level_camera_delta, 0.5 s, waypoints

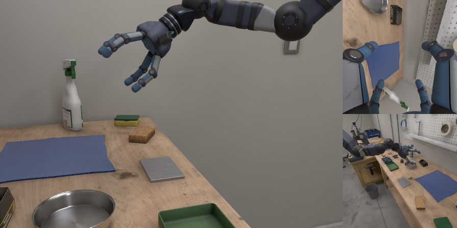R -127 82 777, -75 62 -24, -63 -56 54, 128, tips 0 -72 147, 72 0 147, 0 72 147, -72 0 147. Base. Camera 1241, 0 25 97, 100 0 0

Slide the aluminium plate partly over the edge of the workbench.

R500624500t500500500i500500499m500500499r500500499 B500500500
